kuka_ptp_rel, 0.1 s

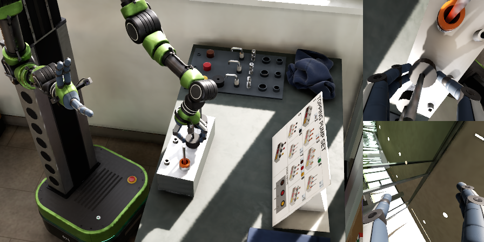R joints 21 -18 142 3 -30 -3, 491 -375 628, 68 -24 69, -65 24 72, 126, tips 0 -75 146, 12 74 147, -12 74 147. L joints -19 35 48 26 -102 55, 601 11 138, 11 8 -99, -81 -57 -13, 46, tips 0 32 145, 12 -31 147, -12 -31 147. Torso joints 791. Base. Camera 1312 -1075 1551, -40 58 -71, 84 55 -3

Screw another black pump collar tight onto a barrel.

L: PTP_REL {A1 -0.79, A2 1.16, A3 -2.12, A4 -6.06, A5 -1.64, A6 -11.58}
L: GRIP(31.5)
